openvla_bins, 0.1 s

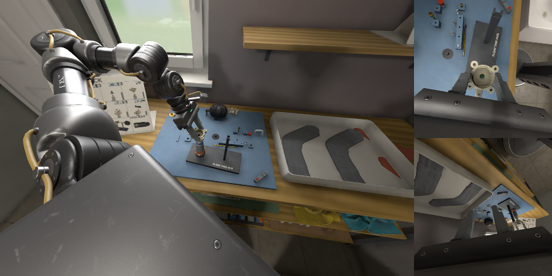R 504 92 318, -38 23 90, -73 52 -44, 38. L -33 -20 556, 41 68 61, -27 73 -63, 47. Base. Head 41 50. Camera 1400, 0 -65 -76

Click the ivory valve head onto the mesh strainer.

128 128 128 128 128 128 87 128 129 129 128 128 128 87 128 128 128 128 128
